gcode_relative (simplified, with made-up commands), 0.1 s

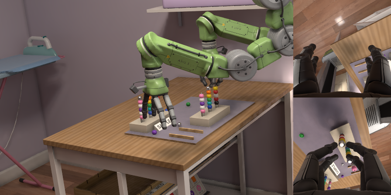R 430 -46 155, 1 0 -100, -90 44 -1, 20, tips 18 -18 146, 18 18 147, -18 18 146, -18 -19 147. L 408 435 157, 0 -1 -100, 84 -54 0, 126, tips 18 74 147, 18 -74 147, -18 -74 147, -18 74 147. Base. Camera -432 1773 676, 53 -80 -27, -85 -52 -11

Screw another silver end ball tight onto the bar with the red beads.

T1 G91 G1 X-3.7 Y0.0 Z-0.1 A0.0 B-0.1 C12.3 S20.6
